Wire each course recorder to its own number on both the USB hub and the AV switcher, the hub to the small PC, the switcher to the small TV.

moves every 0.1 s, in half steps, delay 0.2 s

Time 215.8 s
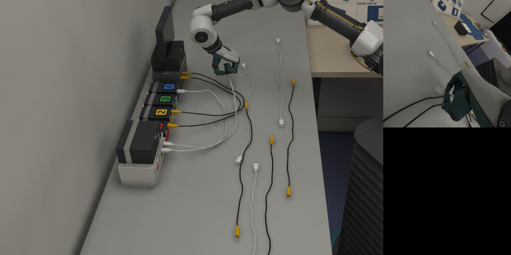C538 R506726607490599494591512539000t517537606i519552608m506544570r490541561l479540555e564651604

B520536555
B517531547
B511519530
hold
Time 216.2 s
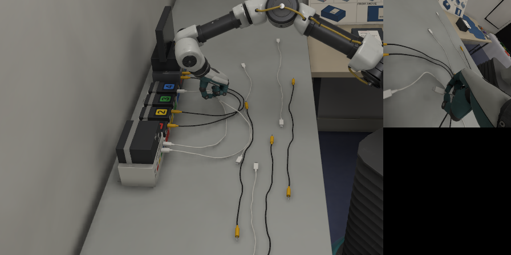C538 R495725569491599495585510551000t517537606i519552608m506544570r490541561l479540555e552651574

Rt501506498i500495497m500500499
Rt501506497i501494496
Rt501504498i501496497
Ri501496498
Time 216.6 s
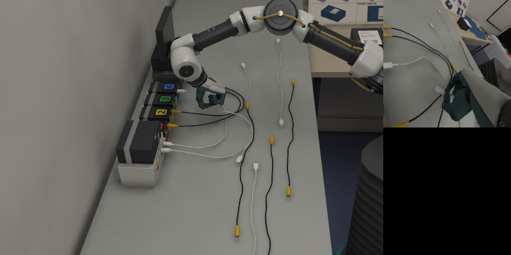C538 R494726568491599493584511552000t517538606i519552608m506544569r490541561l479540555e551651571

Rm500500501l500500501
Rr500500501
hold
hold
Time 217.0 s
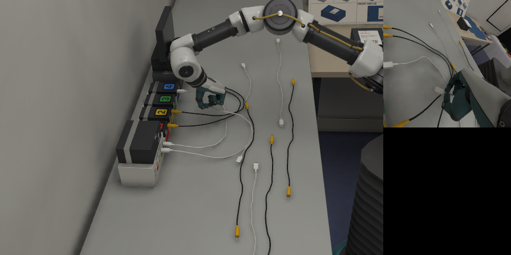C538 R494726566491599494584511553000t517537606i519552608m506543570r490541562l479540556e551651570

hold
hold
R501496503501488498500
R499496508501476496500
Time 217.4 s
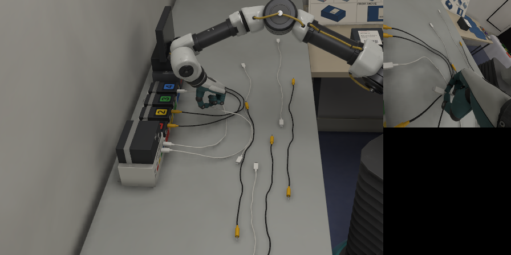C538 R494726566491599494584511553000t517537606i519552608m506544570r490541562l479540556e551651570

R498496512501462496500
R496496513502452494500
R491496516504446495500
R488496517504446495500
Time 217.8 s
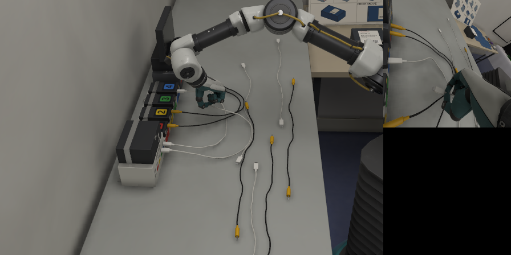C538 R494726568496600492570508571000t517537606i519552608m506544570r490541562l479540556e551650570

R484498518506446496500
R480500517506446496500
R471504518506446496500
R463506517506450496500
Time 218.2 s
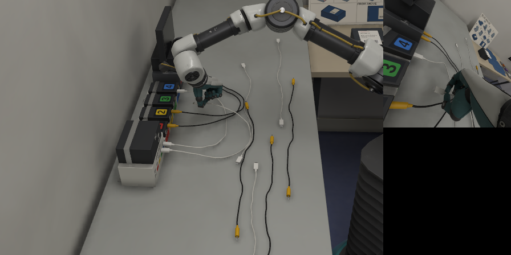C538 R490726572502600495540504592000t517537606i519552608m506544570r490541562l479540556e552648569

R457510516505462497500
R459510510504478499500
R475506505502490501500
R491500501
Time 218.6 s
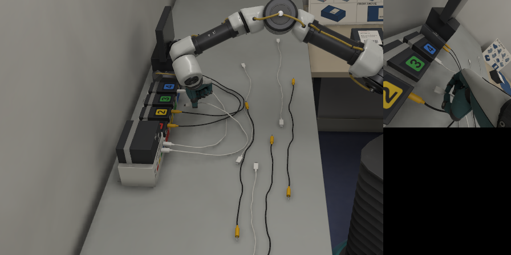C538 R482729575506600499514500599000t517537606i519552608m506544570r490541562l479540556e549650566

hold
hold
hold
hold
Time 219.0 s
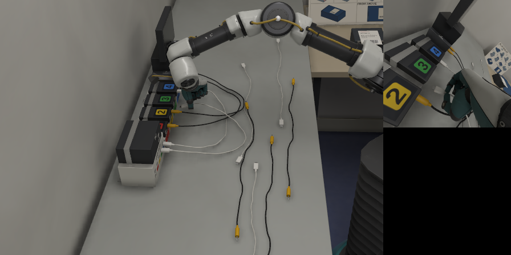C538 R480729576505600500512500599000t517537606i519552608m506544570r490541562l479540556e548651565

hold
R497496501501508509500
R492496504505514516500
R492496506506518521500
R492496506506516521500
R494496504504512514500
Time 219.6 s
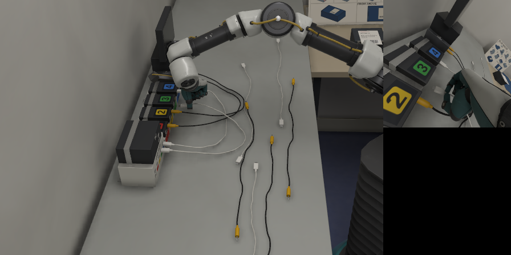C538 R479729576498600502518499598000t517537606i519552608m506544570r490541562l479540556e548651564

R495496503
R498496499
hold
hold
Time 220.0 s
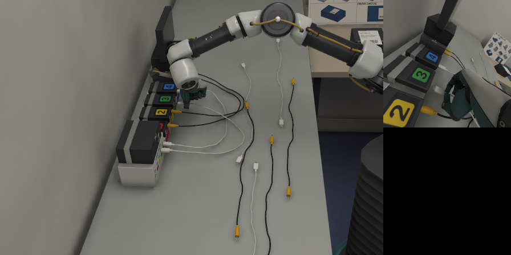C538 R477730577491599504525498597000t517537606i519552608m506544570r490541562l479540556e548652564

hold
R502496501
R497496501
hold
R498494499
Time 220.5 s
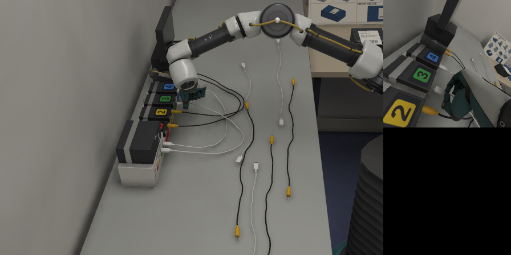C538 R476730577491600504525498597000t517537606i519552608m506544570r490541562l479540556e548652563

R500496500
R500496500
R498496499
R496494501
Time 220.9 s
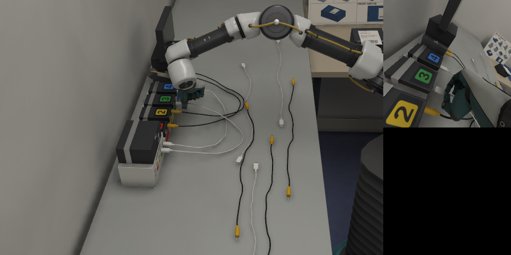C538 R475730578491600504525498597000t517537606i519552608m506544570r490541562l479540556e547652563

hold
R500496500t502505498i501495497
Rt502506498
Rt502506497i501494496
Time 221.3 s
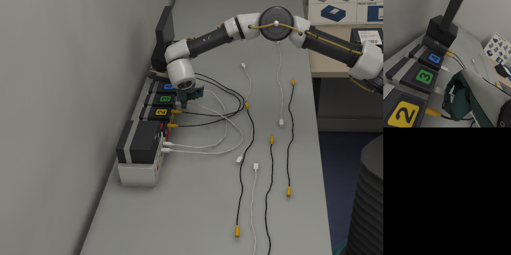C538 R475729578491600504525498597000t516538606i520552608m506544570r490541562l479540556e547653562

Rt502507497i501493496
R498496499t502508496
R494496500i500492495
R490496499
